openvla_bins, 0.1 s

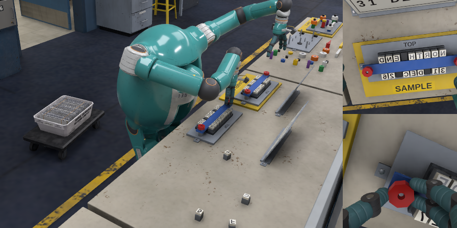R 276 -66 1891, -4 86 51, -11 50 -86, 22, tips 0 -20 145, 12 19 146, -12 20 147. L 531 -324 1990, -4 86 50, -66 35 -66, 126, tips 0 75 145, 12 -74 147, -12 -74 147. Base. Camera 954, 4 -86 -51

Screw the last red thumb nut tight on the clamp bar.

128 128 128 128 128 128 52 128 126 128 128 130 128 128 130 129 128 128 128 128 128 128 255 128 128 128 128 128 128 128 128 128 128 128 128
